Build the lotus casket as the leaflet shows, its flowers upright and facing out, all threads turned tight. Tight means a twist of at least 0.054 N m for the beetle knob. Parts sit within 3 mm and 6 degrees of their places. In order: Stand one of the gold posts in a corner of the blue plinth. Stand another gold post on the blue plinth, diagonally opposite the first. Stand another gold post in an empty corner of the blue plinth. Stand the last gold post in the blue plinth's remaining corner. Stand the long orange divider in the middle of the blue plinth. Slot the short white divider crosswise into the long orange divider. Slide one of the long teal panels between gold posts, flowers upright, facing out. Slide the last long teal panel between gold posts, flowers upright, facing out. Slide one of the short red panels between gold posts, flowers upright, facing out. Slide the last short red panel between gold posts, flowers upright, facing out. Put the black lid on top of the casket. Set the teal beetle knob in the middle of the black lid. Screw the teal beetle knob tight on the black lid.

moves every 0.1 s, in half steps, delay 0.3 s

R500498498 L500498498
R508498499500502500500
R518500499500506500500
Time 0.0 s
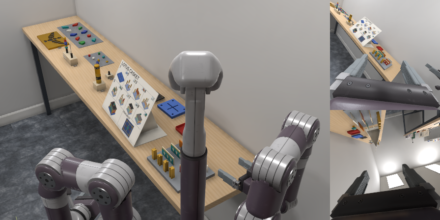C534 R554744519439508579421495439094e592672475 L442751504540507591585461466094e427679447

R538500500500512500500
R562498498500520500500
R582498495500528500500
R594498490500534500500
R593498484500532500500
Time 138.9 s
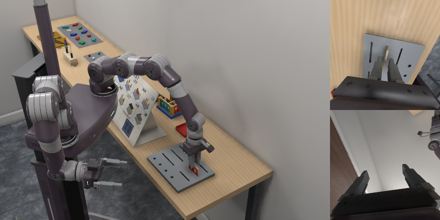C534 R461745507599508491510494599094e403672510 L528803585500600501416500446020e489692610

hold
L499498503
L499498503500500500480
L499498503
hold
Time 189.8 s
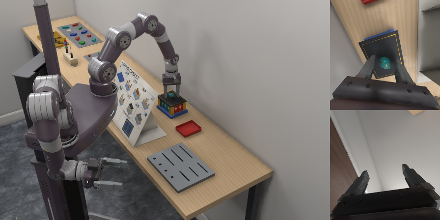C534 R461744508599508491510495599094e403672510 L504794717499600501402500480054e476678693

L500498500502442499500
L498498501499480498500
hold
L497500499500500500460
L499500498500500500460
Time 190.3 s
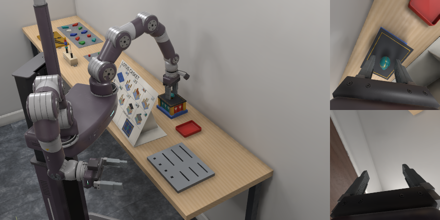C534 R461744508599508491510495599094e403672510 L505794717499600500443500418054e476678692

L499498498500502500460
L497498499500502500473
L498498501500506500500
L498500501500536500500
L500500500500572500500
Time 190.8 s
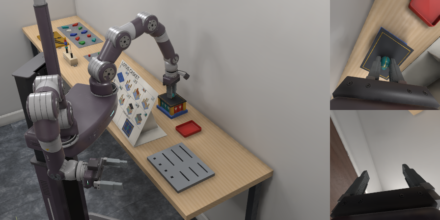C534 R461744508599508491510495599094e403672510 L505794717500600500442500418026e476678693

L497502499500586500500
L497504499500588500500
L497504499500588500500
L497506499500590500500
L497506499500590500500
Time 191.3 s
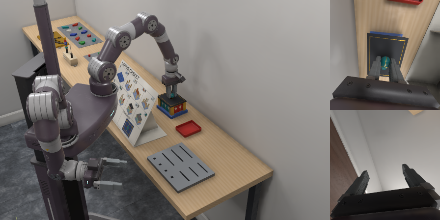C534 R461744508599508491510495599094e403672510 L505794717500600500409500458026e476678693

L497506499500588500500
L497506499500590500500
Re501500502 L497506499498586501500e507502506
L497506499498570501500
L497506499500552500500
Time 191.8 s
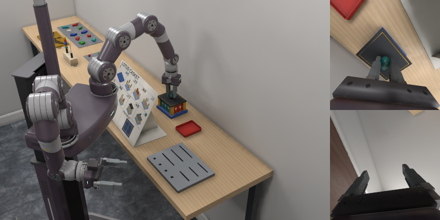C534 R461744508599508491510494599094e403672510 L505794717500600501409500541026e476678693

L497506499500538500500
L497506499500528500500
hold
L497506499498504501500
hold
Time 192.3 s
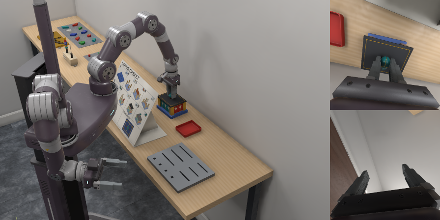C534 R461745508599508491510494599094e403672510 L505794717500600501442500582026e477678693

hold
L497506499500500500524
hold
hold
hold
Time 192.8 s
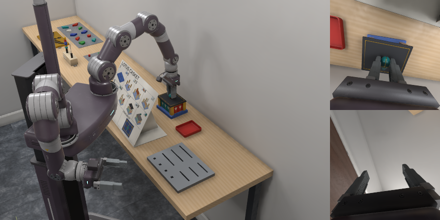C534 R461744508599508491510494599094e403672510 L505794717500600500446500584029e477678693

L497496499
L497484499
L497466499
L497446497
L490432493
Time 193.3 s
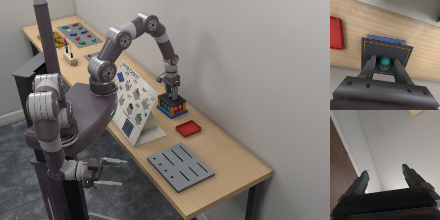C534 R461744508599508491510495599094e403672510 L504795716500600500446500584050e477678693

L480428485
L467432475
L455446463
L446460458
L456472465
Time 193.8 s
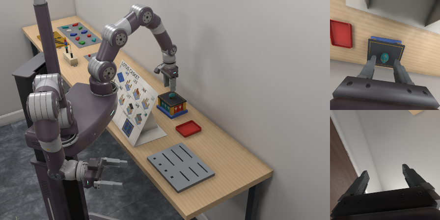C534 R461744508599508491510495599094e403672510 L501779714501600501446500584050e471667689

L469482474
L484492488
hold
hold
hold
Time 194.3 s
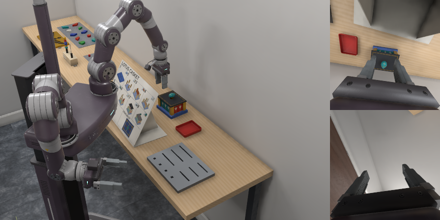C534 R461744508599508491510494599094e403672510 L491770705501600501446500584050e461655681

hold
hold
hold
hold
hold
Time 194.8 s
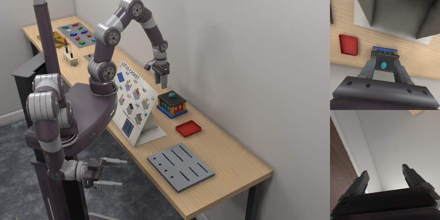C534 R461744508599508491510495599094e403672510 L491770706500600500446500584050e461655681

hold
hold
hold
hold
hold
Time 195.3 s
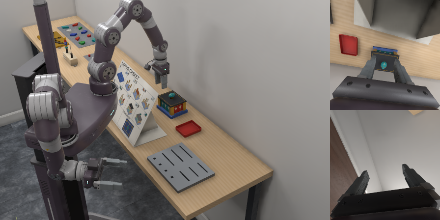C534 R461744508599508491510495599094e403672510 L491771706500600500446500584050e461655681

done
